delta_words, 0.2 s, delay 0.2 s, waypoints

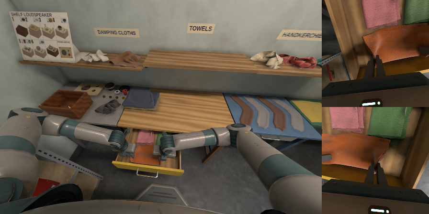R 1 776 227, -13 99 1, 99 13 -10, 9. L -199 777 247, 13 99 -1, 99 -13 -10, 7. Base. Camera 1488, 0 74 67, 100 0 0

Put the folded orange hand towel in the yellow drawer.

R down 30 near 13 tipaway 0 close 3 L left 1 down 29 near 12 tipaway 0 close 2 B500500500
